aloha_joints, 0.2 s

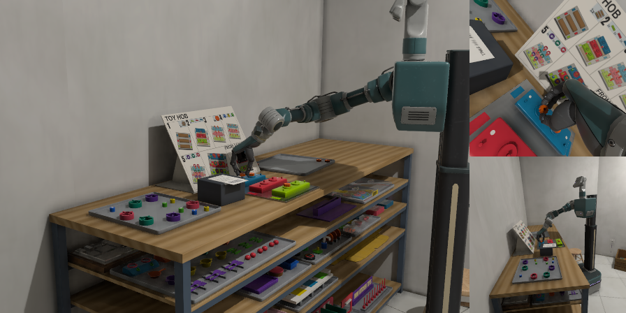R joints 68 17 -82 84 34 -78 74, 624 39 57, -1 -1 -100, 100 -7 -1, 16, tips 15 30 125, 24 61 126, 6 61 125, -10 42 59, -21 41 54. Torso joints 687. Base. Camera 139 1825 484, 27 -94 -20, -96 -28 0
[1.186, 0.302, -1.427, 1.468, 0.588, -1.361, 1.284, 0.17, 0.015, 0.030, 0.125, 0.024, 0.061, 0.126, 0.006, 0.061, 0.125, -0.010, 0.042, 0.059, -0.021, 0.041, 0.054, 0.687, 0.000, 0.000, 0.000]

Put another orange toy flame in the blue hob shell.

[1.183, 0.302, -1.428, 1.463, 0.586, -1.353, 1.280, 0.01, 0.016, 0.037, 0.123, 0.023, 0.056, 0.125, 0.006, 0.059, 0.125, -0.010, 0.042, 0.059, -0.021, 0.041, 0.054, 0.687, 0.000, 0.000, 0.000]
